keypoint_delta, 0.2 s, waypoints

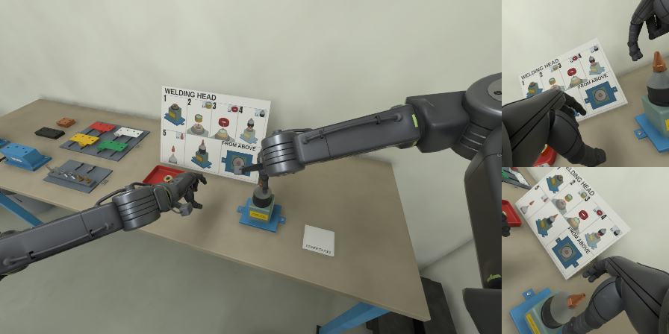R 34 418 373, -3 100 2, -5 -2 100, 71, tips 12 -3 105, 20 80 105, 5 81 105, -8 33 54, -18 33 48. L -136 461 353, 34 91 24, -6 27 -96, 39, tips 13 -4 104, 13 -75 105, 6 -36 62, -8 -34 56, -18 -33 50. Base. Head -6 45. Camera 603, 0 71 70, 100 0 0

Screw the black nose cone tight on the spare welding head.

R535455491478506527464488515t500500500i500500500m500500500r500500501l500500501 L500500500500498504500501495t500500500i500500500m500500500r500500499l500500500 B500500500
